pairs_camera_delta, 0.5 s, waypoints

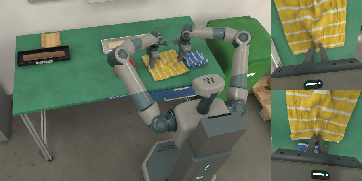R 319 -230 1835, -5 60 80, -32 -77 55, 12. L 110 -179 1783, -4 60 80, 32 77 -56, 21. Base. Camera 2195, 5 -60 -80

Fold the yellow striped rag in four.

R: position x=-1 y=+1 z=+3 rotation rx=-0.2 ry=+0.1 rz=-0.1 grip=-12 | L: position x=-1 y=+1 z=+2 rotation rx=-0.1 ry=+0.0 rz=+0.0 grip=-21 | base forward=+0 left=+0 turn_left=+0.0
